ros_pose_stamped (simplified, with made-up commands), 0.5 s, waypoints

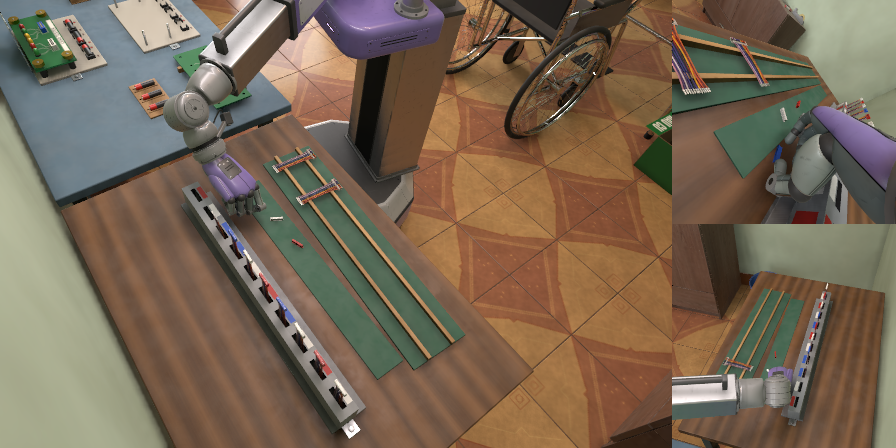R 527 492 809, 8 10 -99, -51 86 4, 11, tips 18 27 104, 17 69 106, 6 36 87, -8 32 78, -18 32 70. Base. Camera 651 1084 1593, -30 -50 -81, -90 43 7
pose: {position: {x: 0.5273, y: 0.4922, z: 0.8091}, orientation: {x: -0.261, y: 0.963, z: 0.037, w: 0.052}}
gripper: {position: 0.0108}
thumb: {thumb_x: 0.0176, thumb_y: 0.0267, thumb_z: 0.1041}
index: {index_x: 0.0174, index_y: 0.0686, index_z: 0.1056}
middle: {middle_x: 0.0059, middle_y: 0.0364, middle_z: 0.0871}
ring: {ring_x: -0.0083, ring_y: 0.0319, ring_z: 0.0783}
little: {little_x: -0.0182, little_y: 0.0322, little_z: 0.0705}
base: {forward: 0.0000, left: 0.0000, turn_left: 0.000}

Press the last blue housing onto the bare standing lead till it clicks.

pose: {position: {x: 0.5273, y: 0.4922, z: 0.7991}, orientation: {x: -0.266, y: 0.962, z: 0.038, w: 0.052}}
gripper: {position: 0.0105}
thumb: {thumb_x: 0.0175, thumb_y: 0.0267, thumb_z: 0.1042}
index: {index_x: 0.0173, index_y: 0.0677, index_z: 0.1055}
middle: {middle_x: 0.0058, middle_y: 0.0364, middle_z: 0.0872}
ring: {ring_x: -0.0083, ring_y: 0.0318, ring_z: 0.0780}
little: {little_x: -0.0175, little_y: 0.0328, little_z: 0.0708}
base: {forward: -0.0001, left: 0.0003, turn_left: 0.000}
